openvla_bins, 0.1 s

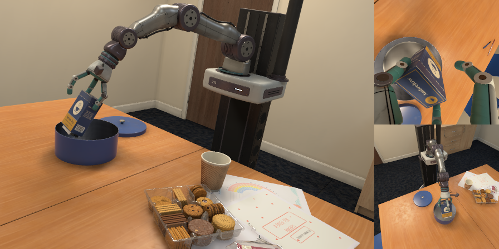R -322 -81 1026, -55 83 -5, -80 -52 30, 86, tips 0 -55 123, 37 21 123, -44 26 123. Camera 489, 15 -94 -32

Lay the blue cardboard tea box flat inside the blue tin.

126 140 132 127 129 128 152 128 128 128 128 128 128 127 129 128
